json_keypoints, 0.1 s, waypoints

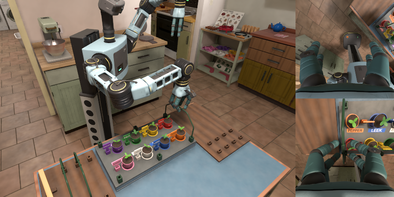R 511 -195 192, 3 2 -100, -66 -75 -3, 25, tips 19 -21 131, 19 20 131, -19 20 131, -19 -19 131. L 415 187 464, 0 0 -100, 0 -100 0, 112, tips 19 66 131, 19 -66 131, -19 -66 131, -19 66 131. Base. Camera 555 -958 753, -22 79 -57, 96 28 1
{"right": {"points": [507.9, -196.9, 311.7, 526.0, -178.3, 192.5, 496.8, -211.9, 191.1], "thumb": [18.7, -20.7, 131.3], "index": [18.6, 20.0, 131.4], "middle": [-18.6, 19.6, 131.4], "ring": [-18.6, -19.2, 131.1]}, "left": {"points": [415.3, 186.5, 584.0, 415.0, 120.7, 464.0, 415.0, 252.4, 464.0], "thumb": [18.6, 66.1, 131.0], "index": [18.6, -66.1, 131.0], "middle": [-18.6, -66.1, 131.0], "ring": [-18.6, 66.1, 131.0]}, "base": [0.0, 0.0, 0.000]}

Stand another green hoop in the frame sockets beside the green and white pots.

{"right": {"points": [502.5, -203.9, 329.3, 522.1, -183.6, 210.1, 490.1, -220.5, 208.6], "thumb": [18.7, -22.2, 131.2], "index": [18.6, 22.2, 131.2], "middle": [-18.6, 21.7, 131.2], "ring": [-18.6, -21.2, 131.1]}, "left": {"points": [415.3, 186.8, 584.0, 415.1, 120.9, 464.0, 415.1, 252.6, 464.0]}, "base": [-0.6, -0.5, 0.000]}
